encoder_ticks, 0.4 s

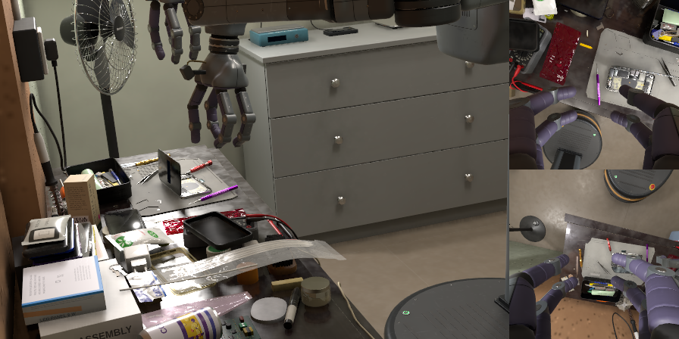R joints 96 43 -83 88 94 -102 -60, 709 -231 267, -1 0 -100, -25 97 0, 70, tips 22 -50 176, 22 39 176, -22 39 176, -22 -39 176. L joints 90 29 -92 78 -98 82 -22, 689 40 125, 17 3 -99, 31 -95 3, 69, tips 22 51 176, 22 -38 165, -22 -38 165, -22 38 165. Torso joints 558. Camera 992 1533 564, -23 -92 -32, -96 27 -8
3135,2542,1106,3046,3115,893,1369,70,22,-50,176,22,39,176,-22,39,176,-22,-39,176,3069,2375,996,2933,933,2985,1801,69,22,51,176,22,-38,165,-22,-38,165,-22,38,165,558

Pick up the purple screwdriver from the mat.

3146,2458,1108,2974,3112,889,1329,35,22,-31,176,22,23,176,-22,23,176,-22,-23,176,3024,2346,975,2897,904,2932,1808,37,22,32,156,22,-23,156,-22,-23,156,-22,23,156,558
